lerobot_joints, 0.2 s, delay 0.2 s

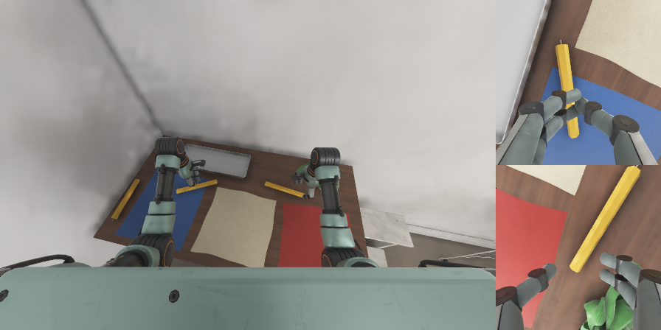R joints 9 3 101 7 -109 -11, 472 -236 888, 1 5 -100, 98 21 2, 55, tips 0 -37 145, 12 35 146, -12 35 146. L joints 15 4 96 10 -110 10, 504 240 902, 1 -10 -99, -99 -12 0, 0, tips 0 4 145, 12 -5 146, -12 -4 146. Torso joints 807. Base. Head 0 55. Camera 143 8 1558, 56 0 -83, 0 -100 1
{"right_j1.pos": 8.9, "right_j2.pos": 3.2, "right_j3.pos": 101.2, "right_j4.pos": 6.7, "right_j5.pos": -109.0, "right_j6.pos": -10.6, "right_grip.pos": 43, "right_thumb_x.pos": 0.0, "right_thumb_y.pos": -36.6, "right_thumb_z.pos": 145.3, "right_index_x.pos": 11.5, "right_index_y.pos": 35.2, "right_index_z.pos": 146.5, "right_middle_x.pos": -11.5, "right_middle_y.pos": 35.2, "right_middle_z.pos": 146.5, "left_j1.pos": 15.0, "left_j2.pos": 3.8, "left_j3.pos": 96.2, "left_j4.pos": 9.9, "left_j5.pos": -109.8, "left_j6.pos": 9.5, "left_grip.pos": 0, "left_thumb_x.pos": 0.0, "left_thumb_y.pos": 4.1, "left_thumb_z.pos": 144.7, "left_index_x.pos": 11.5, "left_index_y.pos": -4.8, "left_index_z.pos": 146.0, "left_middle_x.pos": -11.5, "left_middle_y.pos": -4.3, "left_middle_z.pos": 146.5, "t1.pos": 807.5, "forward.pos": 0.0, "left.pos": 0.0, "turn_left.pos": 0.0, "pan.pos": 0.1, "tilt.pos": 54.9}

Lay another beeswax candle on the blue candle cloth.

{"right_j1.pos": 10.8, "right_j2.pos": -1.1, "right_j3.pos": 98.0, "right_j4.pos": 2.9, "right_j5.pos": -107.0, "right_j6.pos": 3.2, "right_grip.pos": 43, "right_thumb_x.pos": 0.0, "right_thumb_y.pos": -36.3, "right_thumb_z.pos": 145.1, "right_index_x.pos": 11.5, "right_index_y.pos": 35.0, "right_index_z.pos": 146.6, "right_middle_x.pos": -11.5, "right_middle_y.pos": 35.0, "right_middle_z.pos": 146.6, "left_j1.pos": 15.0, "left_j2.pos": 3.8, "left_j3.pos": 96.2, "left_j4.pos": 9.9, "left_j5.pos": -109.8, "left_j6.pos": 9.5, "left_grip.pos": 0, "left_thumb_x.pos": 0.0, "left_thumb_y.pos": 2.5, "left_thumb_z.pos": 144.4, "left_index_x.pos": 11.5, "left_index_y.pos": -3.1, "left_index_z.pos": 145.1, "left_middle_x.pos": -11.5, "left_middle_y.pos": -2.3, "left_middle_z.pos": 145.6, "t1.pos": 807.5, "forward.pos": 0.0, "left.pos": 0.0, "turn_left.pos": 0.0, "pan.pos": 0.1, "tilt.pos": 54.9}
